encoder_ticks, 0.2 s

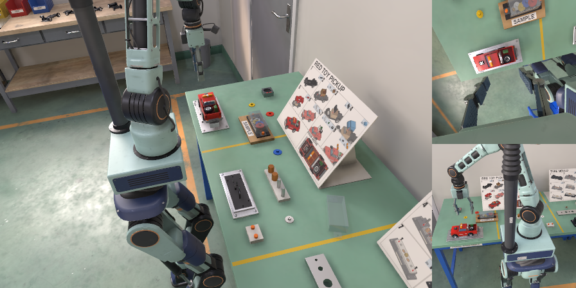R joints -58 16 6 110 -2 54 64, 229 385 240, 0 0 -100, 0 -100 0, 80. Torso joints 384. Base. Camera 107 -812 835, 10 77 -63, 98 -20 -9
1393,2226,2116,3301,2025,2668,2781,80,384,0,0,2048

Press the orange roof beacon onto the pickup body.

done
